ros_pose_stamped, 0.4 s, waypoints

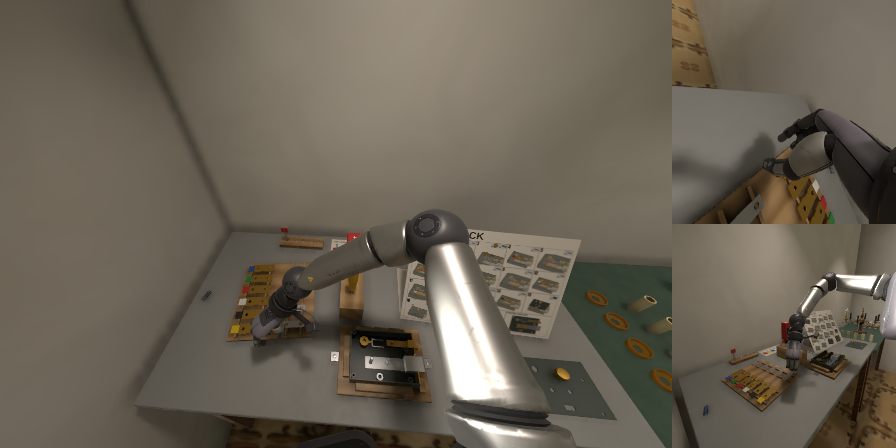R 376 108 910, 0 1 -100, -28 96 0, 17, tips 13 18 105, 13 60 106, 6 37 63, -8 34 55. Base. Camera 134 -16 1511, 72 -13 -68, -17 -98 0
pose: {position: {x: 0.3761, y: 0.1081, z: 0.9104}, orientation: {x: -0.140, y: 0.990, z: 0.002, w: 0.002}}
gripper: {position: 0.0175}
thumb: {thumb_x: 0.0127, thumb_y: 0.0184, thumb_z: 0.1048}
index: {index_x: 0.0129, index_y: 0.0604, index_z: 0.1057}
middle: {middle_x: 0.0057, middle_y: 0.0366, middle_z: 0.0626}
ring: {ring_x: -0.0083, ring_y: 0.0339, ring_z: 0.0555}
base: {forward: 0.0000, left: 0.0000, turn_left: 0.000}

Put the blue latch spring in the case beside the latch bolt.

pose: {position: {x: 0.3761, y: 0.1091, z: 0.9103}, orientation: {x: -0.140, y: 0.990, z: 0.002, w: 0.002}}
thumb: {thumb_x: 0.0125, thumb_y: 0.0177, thumb_z: 0.1048}
middle: {middle_x: 0.0057, middle_y: 0.0368, middle_z: 0.0622}
ring: {ring_x: -0.0083, ring_y: 0.0339, ring_z: 0.0556}
base: {forward: 0.0073, left: 0.1080, turn_left: 0.114}
